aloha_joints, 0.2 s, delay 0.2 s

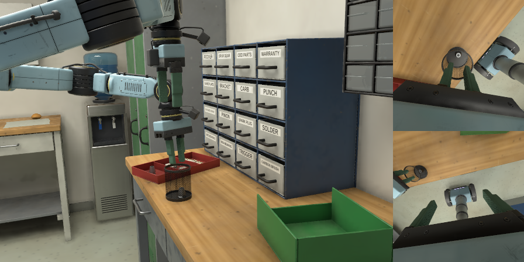R joints 106 19 -89 81 -76 98 -117, 481 -70 332, 0 0 -100, 0 -100 0, 110. L joints 82 29 -90 72 88 -78 -24, 556 160 124, 5 -11 -99, -92 -39 0, 25. Torso joints 386. Camera 256 -906 420, 32 93 -19, 94 -33 -4
[1.433, 0.503, -1.574, 1.265, 1.529, -1.356, -0.415, 0.23, 1.848, 0.338, -1.560, 1.416, -1.326, 1.711, -2.042, 1.00, 0.386]

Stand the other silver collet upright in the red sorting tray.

[1.346, 0.442, -1.631, 1.156, 1.503, -1.238, -0.456, 0.23, 1.847, 0.338, -1.560, 1.418, -1.327, 1.710, -2.041, 1.00, 0.387]
